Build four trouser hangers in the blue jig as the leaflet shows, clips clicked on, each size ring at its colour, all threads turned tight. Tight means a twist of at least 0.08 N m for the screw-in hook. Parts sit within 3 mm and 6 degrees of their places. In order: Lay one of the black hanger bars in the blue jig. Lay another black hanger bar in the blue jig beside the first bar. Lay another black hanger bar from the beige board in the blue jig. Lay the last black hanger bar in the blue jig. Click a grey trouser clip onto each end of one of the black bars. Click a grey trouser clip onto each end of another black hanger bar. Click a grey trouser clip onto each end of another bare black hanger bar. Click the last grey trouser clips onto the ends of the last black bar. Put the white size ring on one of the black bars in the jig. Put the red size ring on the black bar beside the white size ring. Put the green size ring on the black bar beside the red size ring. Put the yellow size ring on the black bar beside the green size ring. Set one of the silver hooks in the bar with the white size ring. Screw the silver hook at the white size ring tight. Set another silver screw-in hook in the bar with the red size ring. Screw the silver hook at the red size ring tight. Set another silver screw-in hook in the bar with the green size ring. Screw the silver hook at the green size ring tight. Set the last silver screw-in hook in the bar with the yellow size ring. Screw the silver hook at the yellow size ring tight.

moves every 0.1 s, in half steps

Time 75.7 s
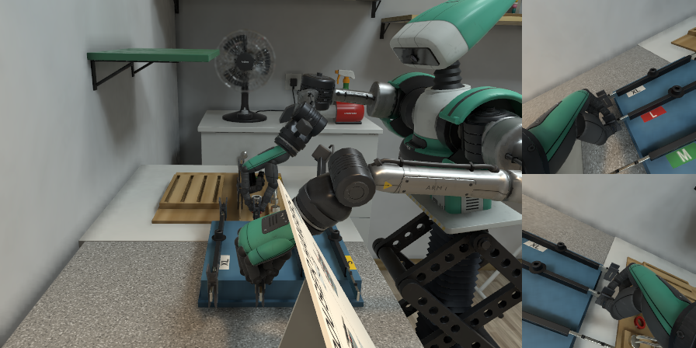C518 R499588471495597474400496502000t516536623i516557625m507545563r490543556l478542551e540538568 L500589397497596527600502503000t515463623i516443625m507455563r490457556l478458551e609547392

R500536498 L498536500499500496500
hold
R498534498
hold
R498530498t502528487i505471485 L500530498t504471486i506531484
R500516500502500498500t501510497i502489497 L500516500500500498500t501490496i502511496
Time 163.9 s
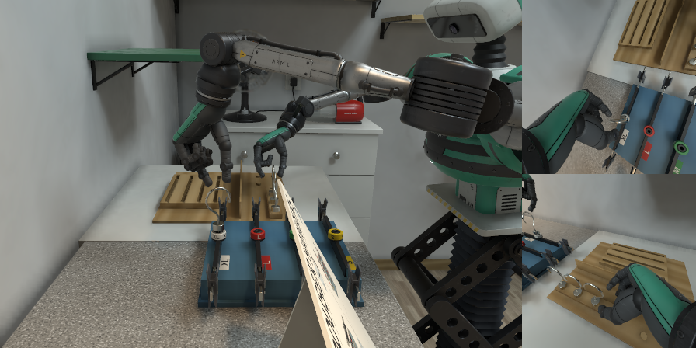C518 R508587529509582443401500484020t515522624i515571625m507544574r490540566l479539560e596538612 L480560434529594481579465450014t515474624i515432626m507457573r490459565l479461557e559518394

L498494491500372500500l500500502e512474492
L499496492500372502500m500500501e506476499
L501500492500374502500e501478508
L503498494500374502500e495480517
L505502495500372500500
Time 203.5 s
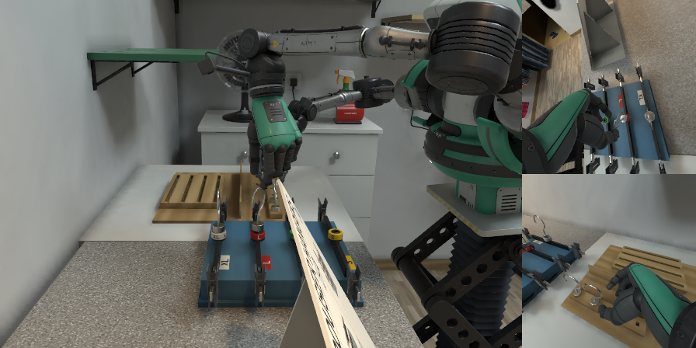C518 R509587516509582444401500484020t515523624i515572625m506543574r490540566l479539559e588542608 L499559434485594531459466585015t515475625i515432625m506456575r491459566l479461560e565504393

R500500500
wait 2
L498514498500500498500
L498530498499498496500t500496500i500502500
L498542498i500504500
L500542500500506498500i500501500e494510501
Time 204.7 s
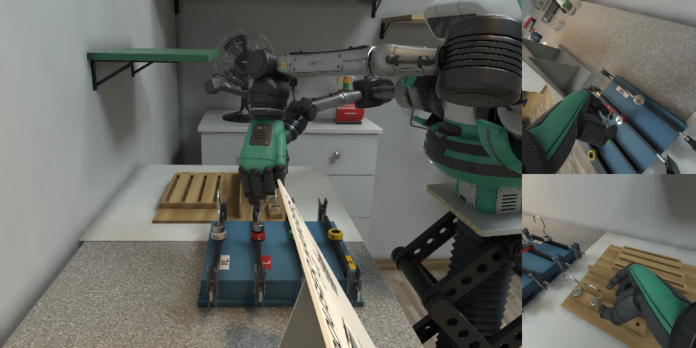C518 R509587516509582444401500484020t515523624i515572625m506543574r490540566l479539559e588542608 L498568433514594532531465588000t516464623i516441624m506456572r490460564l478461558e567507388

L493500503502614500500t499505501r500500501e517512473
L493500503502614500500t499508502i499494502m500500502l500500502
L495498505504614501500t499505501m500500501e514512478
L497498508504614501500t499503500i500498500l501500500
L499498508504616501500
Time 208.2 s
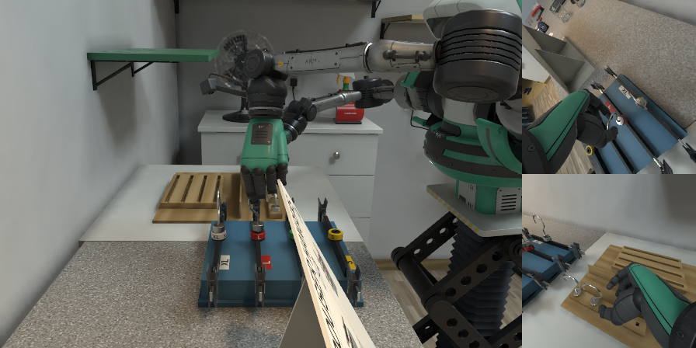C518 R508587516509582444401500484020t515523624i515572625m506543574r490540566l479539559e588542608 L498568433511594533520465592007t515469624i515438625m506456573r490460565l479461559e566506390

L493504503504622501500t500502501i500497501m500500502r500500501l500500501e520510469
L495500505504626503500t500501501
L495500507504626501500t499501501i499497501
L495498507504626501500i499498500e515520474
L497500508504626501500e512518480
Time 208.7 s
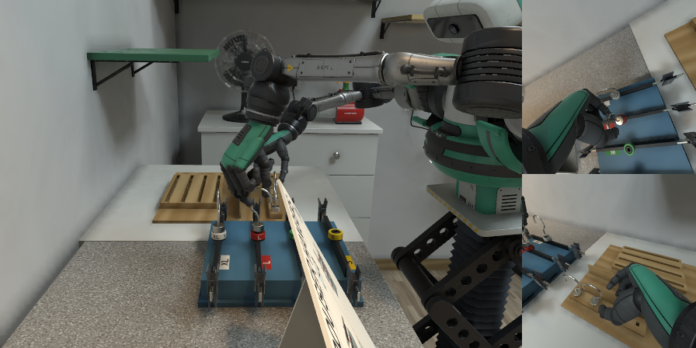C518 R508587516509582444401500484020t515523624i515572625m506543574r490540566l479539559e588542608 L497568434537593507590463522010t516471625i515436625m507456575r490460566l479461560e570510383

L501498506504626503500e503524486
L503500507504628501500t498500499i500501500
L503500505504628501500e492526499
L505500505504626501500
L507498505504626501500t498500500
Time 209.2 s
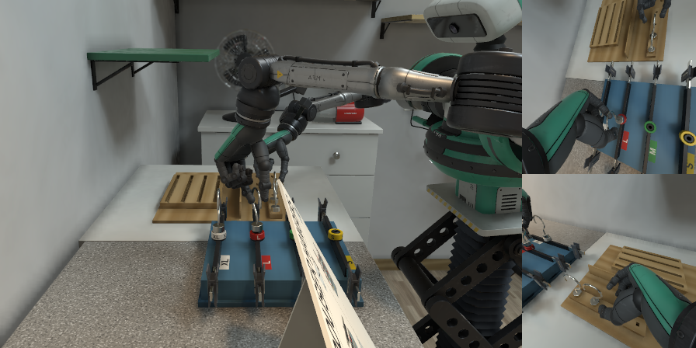C518 R508587516509582444401500484020t515523624i515572625m506543574r490540566l479539559e588542608 L497569434527593475566463435009t515470624i515436625m507456575r490460566l479461560e569516382

L509498504504626499500e476516520
L508498503504628499500e475516526
L508498501504628501500e475510528
L508500499504620501500t500499500
L504500499502578500500
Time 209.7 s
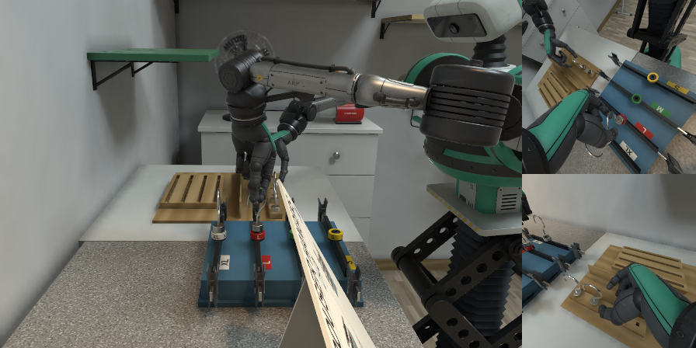C518 R508587516509582444401500484020t515523624i515572625m506543574r490540566l479539559e588542608 L498568435489594468464466413009t514471624i515436625m507456575r490460566l479461560e563520387

hold
Lt500499500
hold
L500498500500492500500
L498490502498450500500t500499500
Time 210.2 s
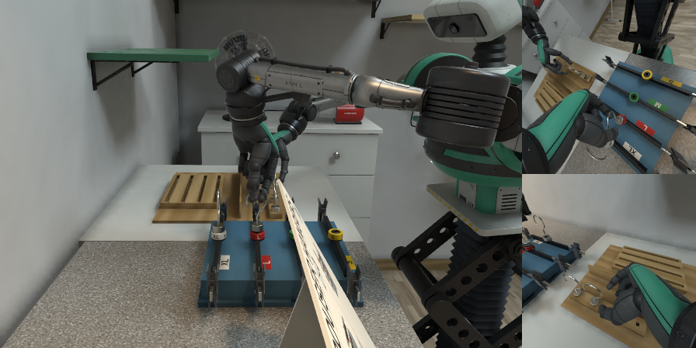C518 R509587516509582444401500484020t515523624i515572625m506543574r490540566l479539559e588542608 L498568435489594468463466413009t514470624i515436625m507456575r490460566l479461560e562520388

L493482503496404499500t501502500i500497500e518484481
L492474501496378499500t501504500i500495500e522476478
L492472499498374500500i500496500e527474476
L492470499498374502500t500503500e526468480
L495480495496374501500e523472484
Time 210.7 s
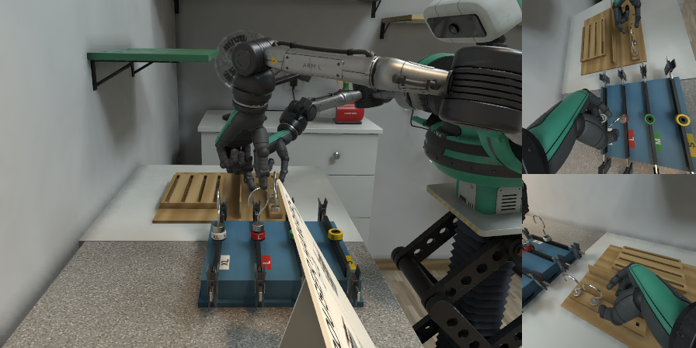C518 R509587516509582444401500484020t515523624i515572625m506543574r490540566l479539559e588542608 L497562434524593472557463426015t515474624i515432625m507456575r490460566l479461560e567515384

L495484495496372501500e520472490
L495488493498372502500e517470495
L497494493498374502500e512468502
L499496492498374500500
L501498494496374499500
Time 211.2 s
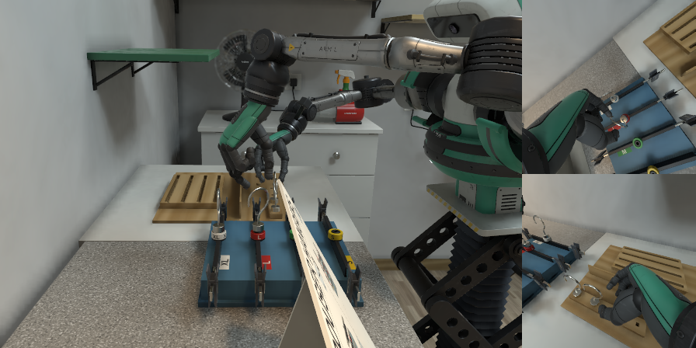C518 R509586516509582444401500484020t515523624i515572625m506543574r490540566l479539559e588542608 L497560434536593507591463520015t515475624i515432625m507456575r490460566l479461560e571508383

L503500492496372499500e492476523
L503500494496372499500e489474528
L505500495496372499500
L507508497496374499500e479486535
L509518498496382499500t500496500i500503500e480494531
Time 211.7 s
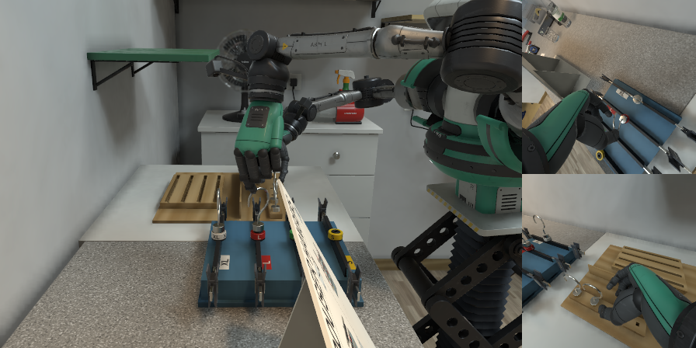C518 R509587516509582444401500484020t515523624i515572625m506543574r490540566l479539559e588542608 L497561433511594533521465591015t515475624i515432625m507456575r490460566l479461560e568503389

L506532499496422499500m500500499e484504519
L502542498498476500500t501492498i501507498m500500498r500500499l500500499e489512506
L498536500502544500500t500499500i500501500m499500500r500500501l501500500e503514486
L496518501504596501500t500495499i500505499m500500499r500500499l500500499e513514472
L493504503504622501500t499502501i499498501m500500501r500500501l500500501e521514465
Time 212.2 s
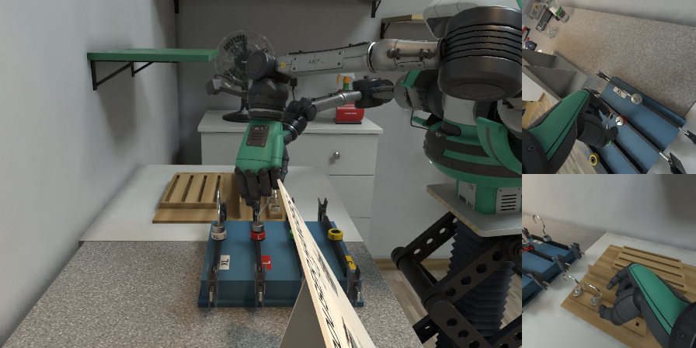C518 R508587516509582444401500484020t515523624i515572625m506543574r490540566l479539559e588542608 L497568433517594531539465585006t516468624i516438625m506456573r490460565l479461559e567505389

L495500505504626501500t500498500i500502500r499500500l500500499
L495500507504628501500t500493498i501507498m500500498r500500498l500500498e518520469
L497500508504628501500t500490497i501510497m500500497r500500497l501500497e510520477
L499498508504626501500t500495499i501505499m500500497r500500497e508522481
L501500508504626501500t499500500i500499500m500500497r500500497l501499497e503528484
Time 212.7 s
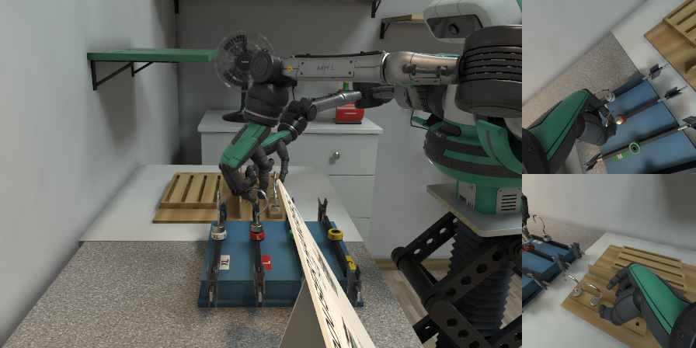C518 R509587516509582444401500484020t515523624i515572625m506543574r490540566l479539559e588543608 L497569434538593500593463502000t516462622i516444623m506456571r490460563l479461557e570510383

L501498506504626501500t499504501i499496501m500500497r500500497e498526491
L503500507504626501500t499502501m500500497r500499498l500499498
L505500505504626501500t499502501m500500499
L507500505504628501500t500503501i500497501r500499501l500500501e482526511
L508500503504628499500m500500502e478518518
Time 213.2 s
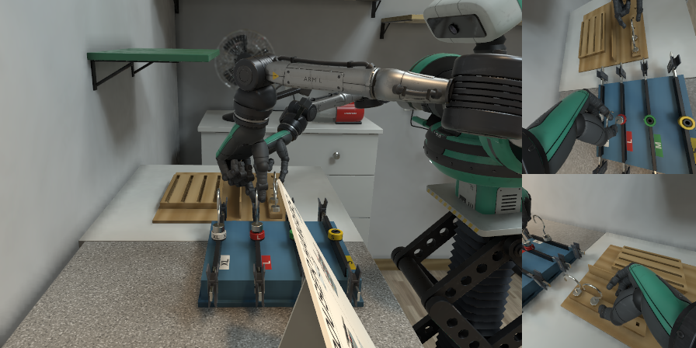C518 R509587516509582444401500484020t515523624i515572625m506543574r490540566l479539559e588542608 L497569435518593469541464416003t516466624i516440624m507456568r490459561l479460555e568517383

L508500503504628499500r500500502l500501502e475516526
L508498499504628499500m500500502e475514528
L508496499504610501500t499501500i499499500m500500502l500501502e479506525
L502492500500528500500r500500501
L496482501498436500500t499501500
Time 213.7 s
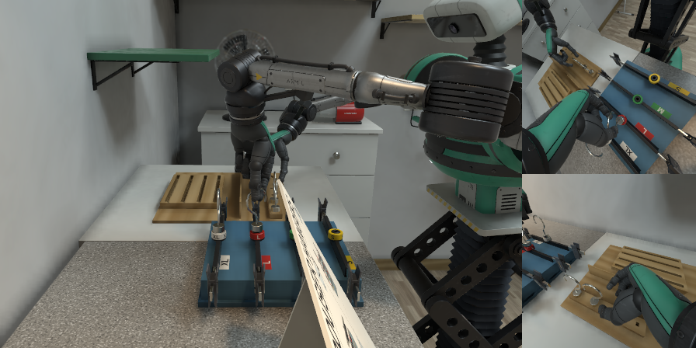C518 R508587516509582444401500484020t515523624i515572625m506543574r490540566l479539559e588542608 L498568435495594466479466408006t516468624i515438625m507456571r490459563l478461557e563519388

L492474499496384499500t499502500i500498500m500500501r500500501
L492472497496374501500t500505500i500496500m500500502r500500502l501500501e527474476
L492474497496374501500t500506500i500494500l501500502e528464481
L492476497498374502500m499500502r500500502e525462486
L492482497498372502500r500501501l500500501
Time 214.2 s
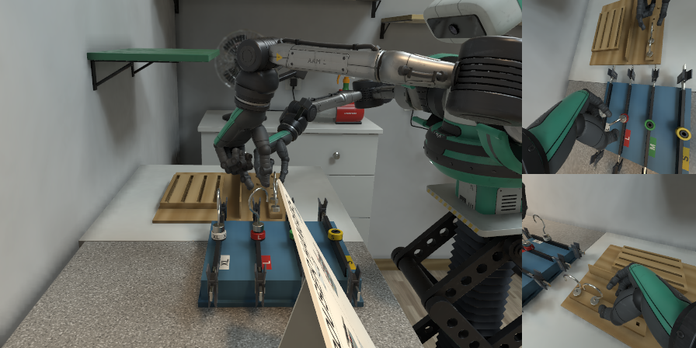C518 R509587516509582444401500484020t515523624i515572625m506543574r490540566l479539559e588543608 L497562434527593475565463434014t515474624i515432625m507456573r490459565l479461559e569512383

L495486495498372502500
L499494492496374499500e510474502
L499498492496374499500e506466511
L501500494496374501500
L503500494496372501500
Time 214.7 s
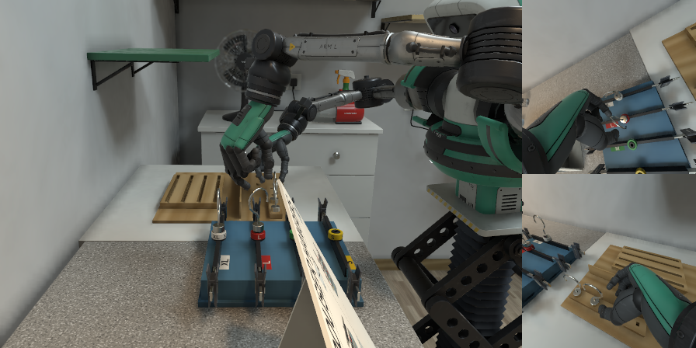C518 R509587516509582444401500484020t515523624i515572625m506543574r490540566l479539559e588542608 L497560434533593514584464540015t515474624i516432625m506456574r490460566l479461559e571505384

L503500492496372499500e489476528
L505500493496372499500e486478532
L507506495496374499500e481484535
L508518499496382499500t500497500i500501500
L506534501498424500500t500496500i500503500
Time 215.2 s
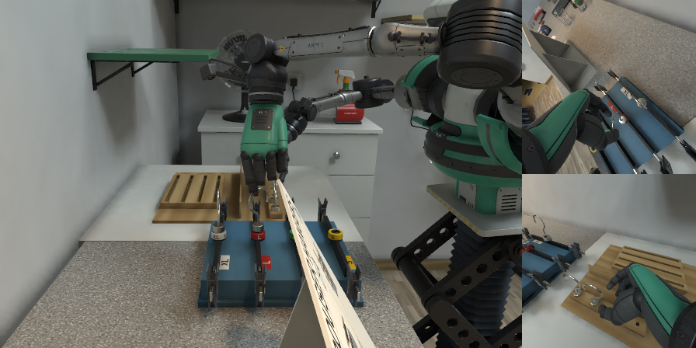C518 R509587516509582444401500484020t515523624i515572625m506543574r490540566l479539559e588542608 L497562433504594534505466594014t515473624i516432625m506456574r490460566l479461559e567501392

L504544501498468500500
L502532498500494500500
Lt499500500i500499500
Lt500496499i500503499m500500499r500500499l500500499
Lt500499500i499500500m501500500r499500500l500499500
Ll501500500
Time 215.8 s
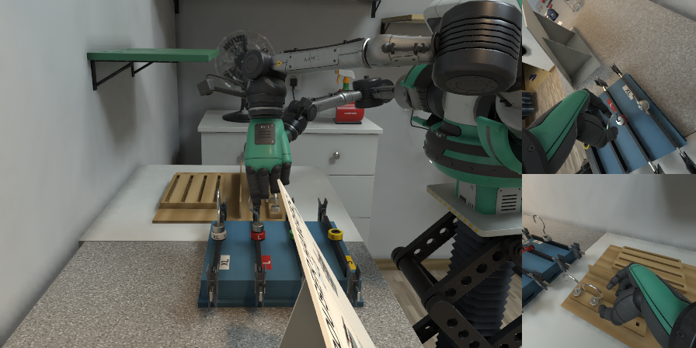C518 R509587516509582444401500484020t515523624i515572625m506543574r490540566l479539559e588542608 L498568433502594534499466594008t515469624i515435625m506456574r490460565l479461559e566503392

Lt500495499i500504499m500500499r500499499l500500499
L498502500500528500500t500501501i500500501m499500501r500500501l500500501e507494495
L494504501502574500500t500499500i500500501
L491504502504610501500t501495499i501505499m500500499r500500499l500500499
L493502503504624501500t500501500i500502500m501500500r500499500l501500500e519518465
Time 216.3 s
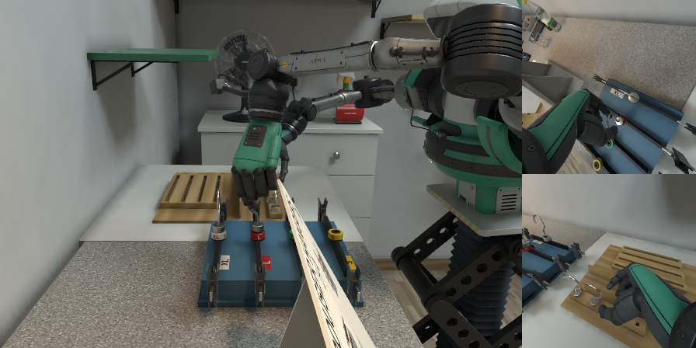C518 R509587516509582444401500484020t515523624i515572625m506543574r490540566l479539559e588542608 L497569433520594529548465580004t516466624i516437625m506456573r490460565l478461559e568504389

L495500505504628501500t500503500m500500501r500500501
L497498508504628501500t499505501m500500501r500500501e515518472
L497500508504626501500t499504500e510522477
L499500508504626501500t498503500i499499500e505524483
L501500506504626501500e500526488
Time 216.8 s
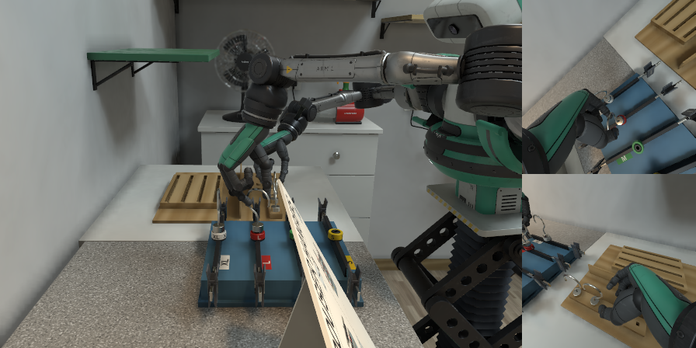C518 R509587516509582444401500484020t515523624i515572625m506543574r490540566l479539559e588543608 L497569434537593500593463501010t516471624i515436625m506457574r490460566l479461560e570510383

L503498507504626501500t499501501
L505498507504626501500t499500501
L507500505504628501500i500501500
L508500503504628501500t499499500e479524514
L508500503504628501500t499498500e476516522
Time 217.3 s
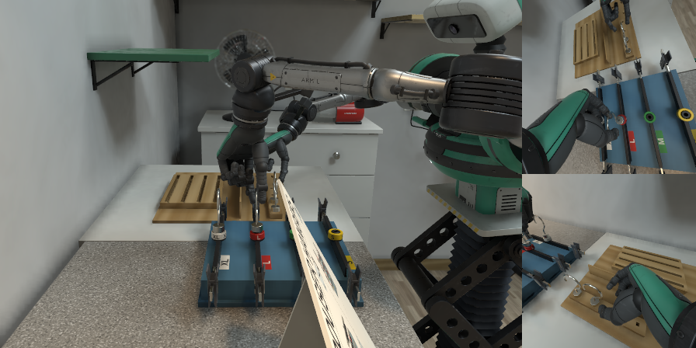C518 R508587516509582444401500484020t515523624i515572625m506543574r490540566l479539559e588542608 L497569435514593467532464412011t515472625i515436626m506457574r490460566l479461560e567517383

L510498502504628501500t499498499e475512526
L510500500502626498500e474510530
L504494499t499498499e484506519
L498486502500480500500e502494498
L492478501498404502500t499504500i500496500e520482481
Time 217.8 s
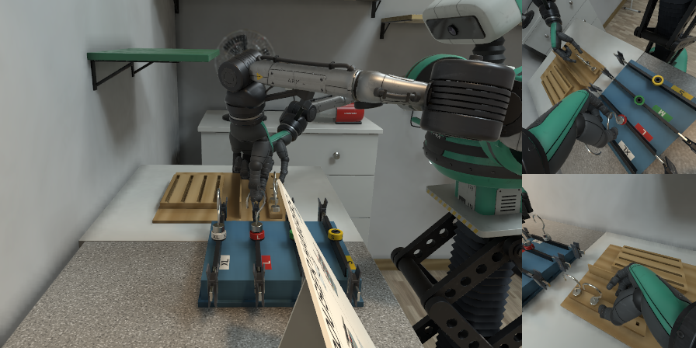C518 R509587516509582444401500484020t515523624i515572625m506543574r490540566l479539559e588543608 L498568435495594466479466408009t514470624i515436626m506457574r490460566l479461560e563519388

L492470499498376502500t500505500e527470476
L492474497498372500500t501504500
L492474497498372500500
L492480497498374500500e523470488
L495486495496374501500e521464494
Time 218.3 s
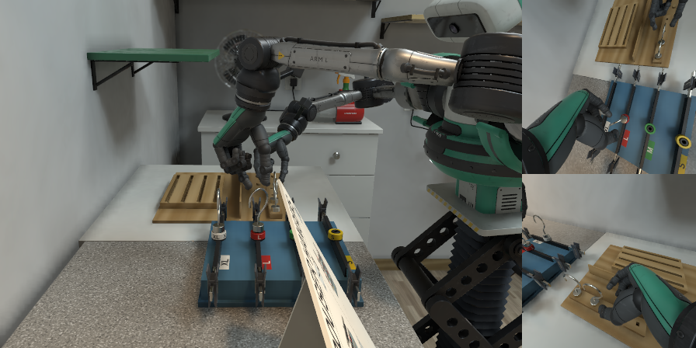C518 R508587516509582444401500484020t515523624i515572625m506543574r490540566l479539559e588542608 L497561434531593481578463449015t515474624i515432626m506457574r490460566l479461560e569512383

L497490493496374499500e514466503
L499496494498372500500e507472507
L499498492498372502500
L501500492496374501500e496470522
L503500492496374499500e491470529
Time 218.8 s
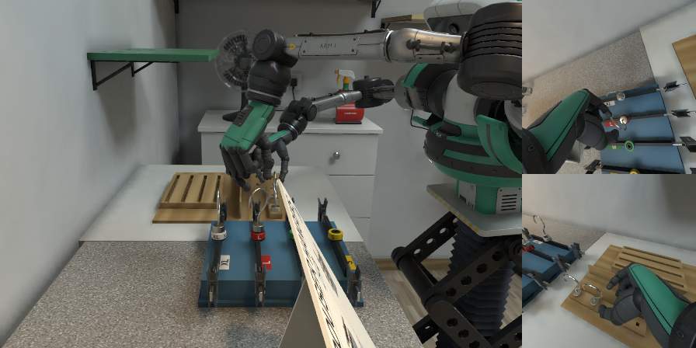C518 R509587516509582444401500484020t515523624i515572625m506543574r490540566l479539559e588542608 L497560433531593517579464549015t515474624i515432626m506457574r490460566l479461560e571504385

L505498495496372499500e488474532
L507504495496372499500
L509512498496374499500e479490535
L508526499498400500500t500498500i500502500e481498527
L504540499498448500500t500495499i500506499m500500499r500500499l500500499e485508514
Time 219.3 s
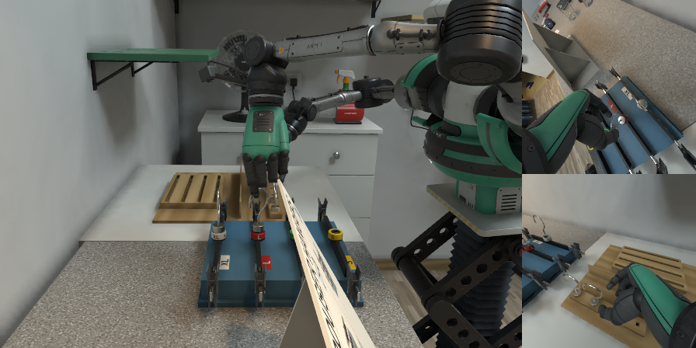C518 R509587516509582444401500484020t515523624i515572625m506543574r490540566l479539559e588542608 L497564433502594534502466594014t515474624i515433626m506457574r490460566l479461560e567500392

L500542498500510498500t500498500i500503500m499500500r500500499l499500500e497512495
L496526501502572500500t500498500i500503499m499500500r500500499l500501500e506516479
L493510503504612501500t501494499i501507498m500500499r500500499l500500499e516516466
L493502505504626501500t500501500i500501500m500500501r500500501l501500500e521516463
L495498505504628501500t500496499i500504499m500500499r500499500l500500499
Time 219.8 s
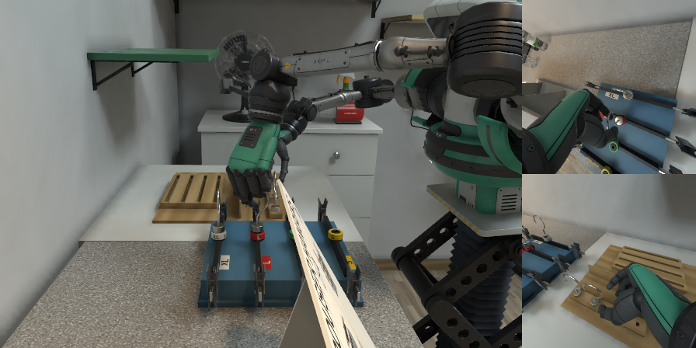C518 R509587516509582444401500484020t515523624i515572625m506543574r490540566l479539559e588542608 L497569433526593524565464567007t516470624i516439625m506457574r490460565l479461559e569504388

L497498508502626500500t500492498i501508498m500500497r500500497l500499498
L497500508504626501500t501488497i502512496r500500497l501500497e511524476
L499500508504626501500i501508497m500500497r500500497l501499497e508522481
L501498506504628501500t500497500i501503500m500500497r500500497e500524488
L503498507504628501500t499502501i499498502m500500497l500500498
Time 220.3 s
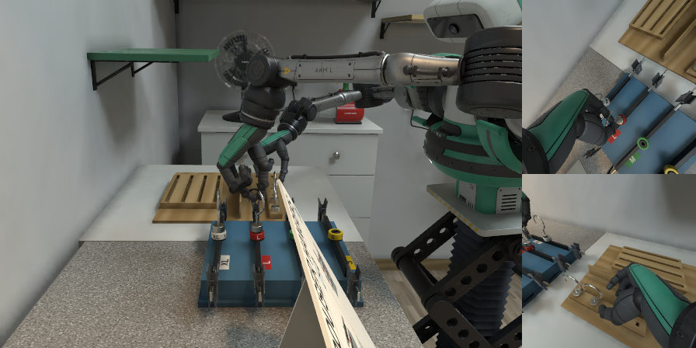C518 R508587516509582444401500484020t515523624i515572625m506543574r490540566l479539559e588542608 L497569434535593488588463470000t517461622i517447623m506457569r490460561l479460555e571510382

L505498507504626501500t499503501m500500497r500500497l500500498
L507500505504626501500t499502501m500500497r500499498
L507500505504628501500i500499501m500499499l500499499e481520515
L508500503504628501500t499501501i500499501m500500501r500499501l500500501e476518520
L508498501502628500500m500500503r500500502e475512526
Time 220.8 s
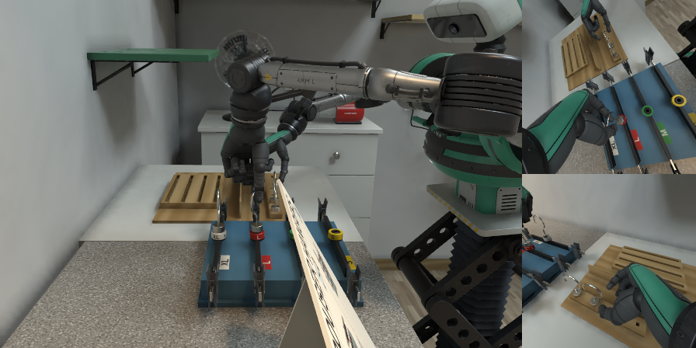C518 R509587516509582444401500484020t515523624i515572625m506543574r490540566l479539559e588542608 L497569435507594466511465407000t516464624i516445625m506456567r490459560l478460554e566517385

L508500499502626500500r500500503l500501502e475516528
L506500499502600500500m500500503l501500502e480512523
L504500499502552498500r500500502
L502498498500516498500m500500502l500500502
Lr500501501
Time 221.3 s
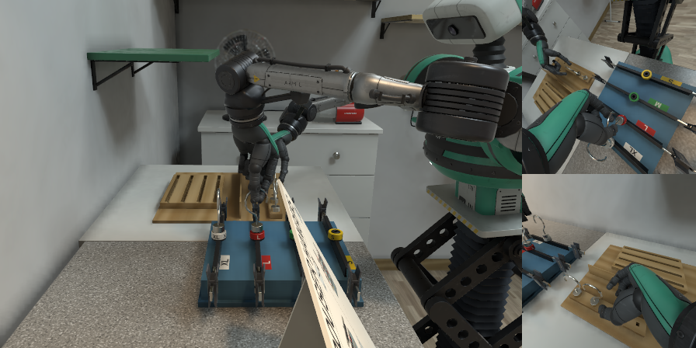C518 R509587516509582444401500484020t515523624i515572625m506543574r490540566l479539559e588543608 L498569435488594469459467415000t516465624i516444625m506456571r490459563l479460557e562519389

L500500500m500500501
L498496500498472502500r500500501
L496486501498426502500m500500501e515484483
L492478501498388502500t500501500i500499500e525478476
L492472501498376502500t500505500i499494500m500500501r500500501l501500501e527474476
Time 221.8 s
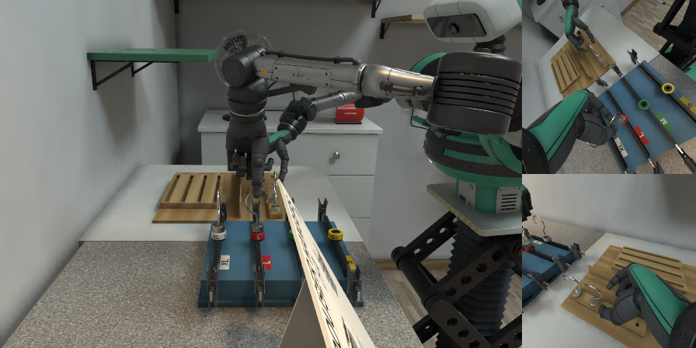C518 R508586516509582444401500484020t515523624i515572625m506543574r490540566l479539559e588542608 L497566435506594465510465407000t515465624i516444625m506456572r490459564l478460558e565516386

L492474497498374502500t500508501i499489501m500500502r500500502e526474478
L492472497498374502500t500509500i499489500l500500502e528466483
L492480497498372500500i499492500e525468488
L495484495498372500500t500503500e520470493
L497492493498374502500e514468501
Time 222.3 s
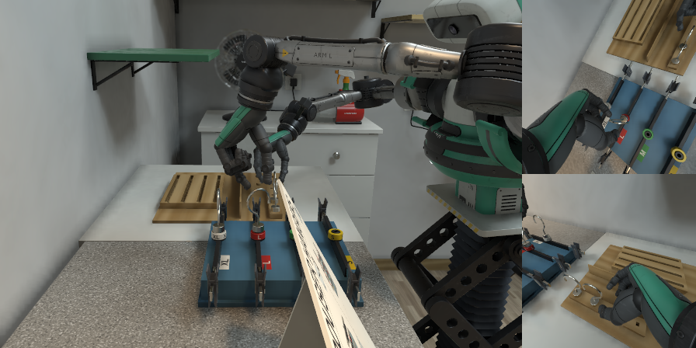C518 R509587516509582444401500484020t515523624i515572625m506543574r490540566l479539559e588543608 L497561434533593484584463459015t515475624i515432625m506456574r490459566l478461560e570509383

L499494492498374502500e511466506
L501498492498372502500e503468515
L501500492498372500500e496472522
L503500494496374499500e491474529
L505500495496374499500
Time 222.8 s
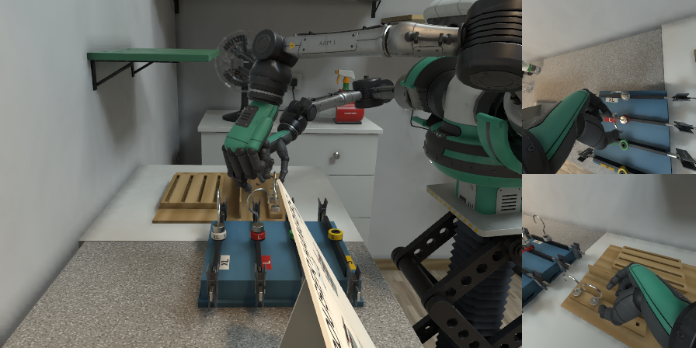C518 R509587516509582444401500484020t515523624i515572625m506543574r490540566l479539559e588542608 L497560433526594523566465566016t515475624i515432625m506456574r490459566l478460560e571501387

L507504495496372499500e483480536
L507510497498372500500
L506524499498400500500t500495500i500504500
L504542499498448500500
L500542498500512500500t500498500i500502500
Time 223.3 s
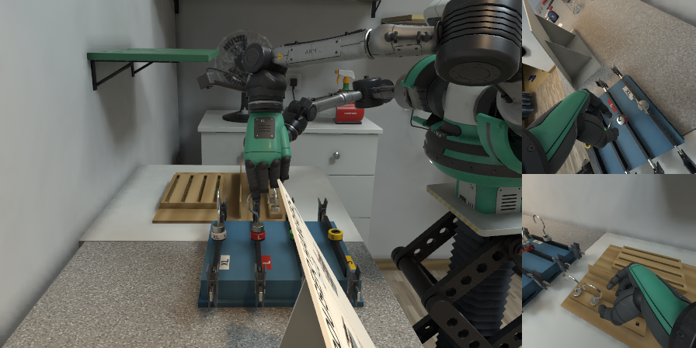C518 R509587516509582444401500484020t515523624i515572625m506543574r490540566l479539559e588542608 L497566433502594533500467594010t515471625i515435625m506456574r490459566l478460560e567500393

L496526501502572500500t500495499i500504499l501500499e508510481
L493510503502612500500t500499500i500501500l501500500e517506473
L495500505502626500500t500496499i500503499e518512469
L495498505502628500500t500492498i501508498m500500497r500500497l500500498
L495500507504626501500t499501500i500500501m500500501r500501500l500501500
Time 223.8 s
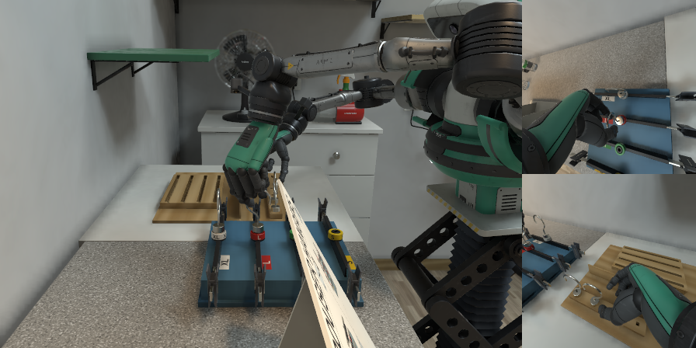C518 R509587516509582444401500484020t515523624i515572625m506543574r490540566l479539559e588542608 L497569433531593517578465551002t516465623i516440624m506456572r490459564l479460558e570504386

L497500508504626501500t499499500i500500501m500500501e513524472
L501500506504626501500t500496499i501504499m500500499r500500499l500500499e506524481
L502498509502628500500t500493498i501507497m500500497r500500497l501500497
L503500507502626500500t499497499i500504499m500500497
L503498507504626499500t499501500i499499500m500500497r500500497l500500497e487528502
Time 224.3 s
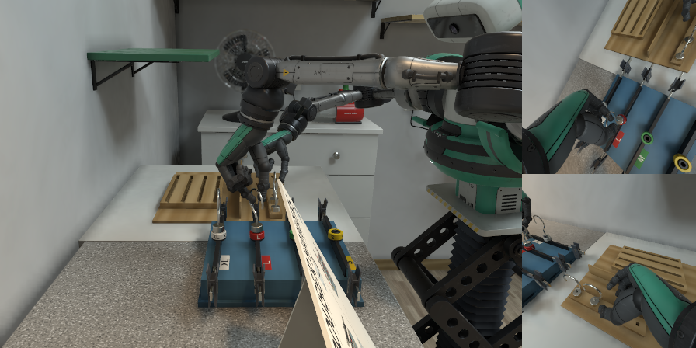C518 R509587516509582444401500484020t515523624i515572625m506543574r490540566l479539559e588542608 L497569434531593481580463452000t516463623i516443624m506456571r491460563l479461556e570511382

L505498505504626499500t499504501i499497501m500500497
L507500505504628501500r499499498l500499499
L509498504504628501500t499503501i499497501r499499500e478518518
L510500500502628498500m500500501l500499501e475512524
L508498499502628498500t500502501m500500502r500500502e474514530
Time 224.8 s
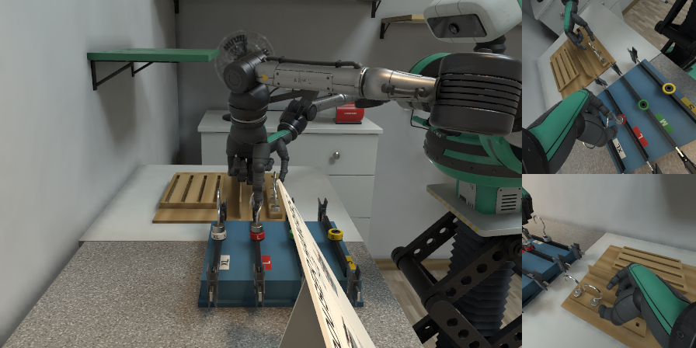C518 R509586516509582444401500484020t515523624i515572625m506543574r490540566l479539559e588542608 L498569434499594465490465407004t515467624i516439625m507456569r490459561l479460555e565517386

L504496499502574500500i500499500l500500502e485510516
L496486501500478500500m500500502r500500502
L492478499498404500500t499501499i500499500e519478483
L492472499498376500500t499503500i499497501m500500502r500500502l500500501e526470478
L494470497498372502500t499506500i499494501m500500502r500500502l500500502e528466479
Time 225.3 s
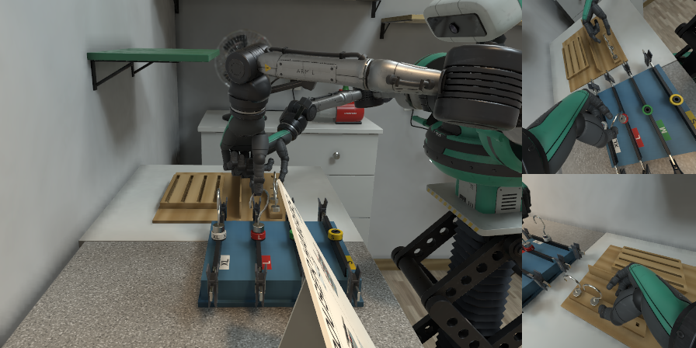C518 R509586516509582444401500484020t515523624i515572625m506543574r490540566l479539559e588542608 L497564434513593467530464412008t515470624i515436625m507456572r490459564l478460557e566515385

L494476497496374501500m500500502r500500502e528468483
L492482497498374502500t500504500m499500502r500500502e523472488
L493484495498374502500l501501501e519468495
L497492493498372500500m500500501e514468503
L499494492498372500500e508466510
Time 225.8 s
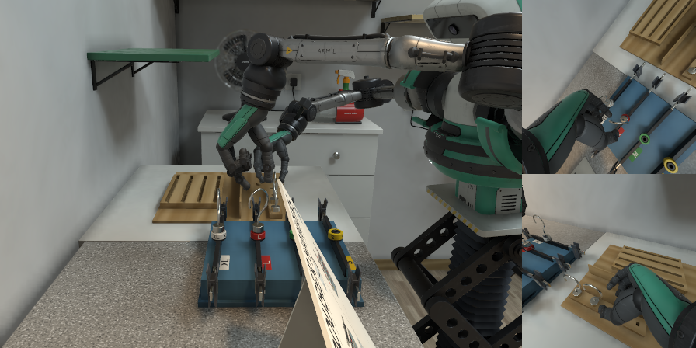C518 R509587516509582444401500484020t515523624i515572625m506543574r490540566l479539559e588543608 L497561434536593495592463489015t515475624i515432626m506456574r490460566l479461560e571507383

L501498492498372502500e503468515
L501500492496374501500e496470524
L503500494496374499500e491474529
L505498495498374500500
L507504495498372500500e483480536
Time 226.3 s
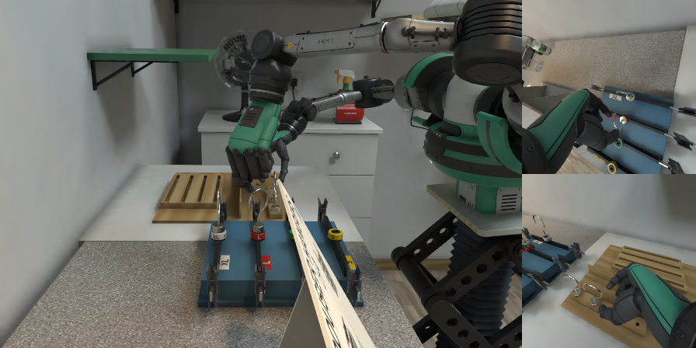C518 R508587516509582444401500484020t515523624i515572625m506543574r490540566l479539559e588542608 L497560433520594528550465579015t515475624i515432626m507456574r490460566l479461560e571500388

L509514498498372500500
L506526499496400499500t500498500i500502499
L504540499498448500500t501495499i501507498m500500499r500500499l500500499
L502538498t500498500i500503500m499500500r500501500l500499500
L502522498t500499500i500501500r500500499l500499500e498502502
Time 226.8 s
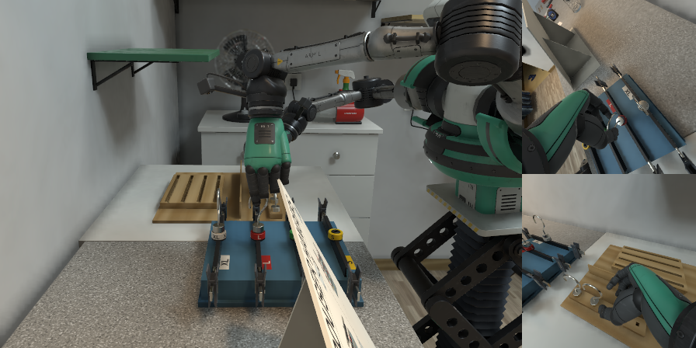C518 R508587516509582444401500484020t515523624i515572625m506543574r490540566l479539559e588542608 L497567433501594533499467594010t515471624i515437625m506456574r490460566l479461559e567500393

Lt500494499i500505499m500500499r500500499l500500499
Lt500501500i500499500m500500501r500499500l500501500
Lt500497499i500504499m500500499
Lt500501501i500498501m500500501r500500501
L498500500500508500500t500497500i500502500m500500499
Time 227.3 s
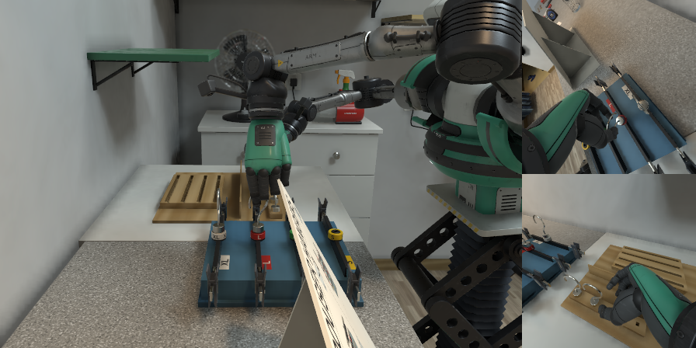C518 R509587516509582444401500484020t515523624i515572625m506543574r490540566l479539559e588542608 L498568433502594533500467594007t515469624i516438625m506457574r490460566l478461559e567499394

L496502499500548498500t501492498i501507498m500500498r500500497l501499498
L494504501502594498500t500501500i500498500m500500501r500501500l501500500e513510474
L491502502504622501500i499496501r500500501l500500501
L493500505504626501500t499506502i499494502e519516465
L495500505504626501500i499496501
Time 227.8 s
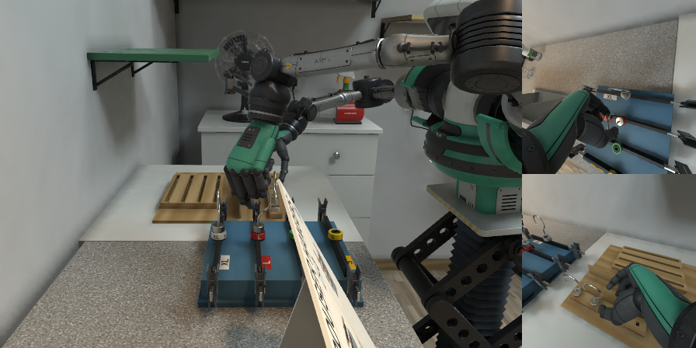C518 R509587516509582444401500484020t515523624i515572625m506543574r490540566l479539559e588542608 L497569433529593521572464560009t516471624i515436626m506457575r490460566l478461560e570503388

L497498508504626501500t499502501
L499500508504628501500e506528477
L501500508504628501500e501528484
L501498506504626501500t498500500i500501500e496530489
L503498505504626501500t498499500
